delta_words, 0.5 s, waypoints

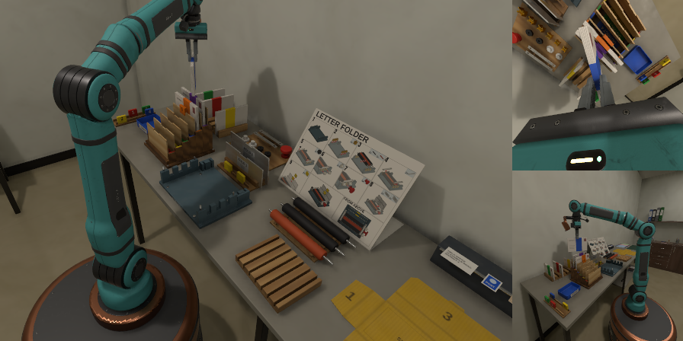R -209 439 1275, 0 100 0, -99 0 -11, 10. Camera 802, 4 59 80, 100 -6 0

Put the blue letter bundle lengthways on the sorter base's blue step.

R left 54 down 9 near 54 ccw 27 close 10
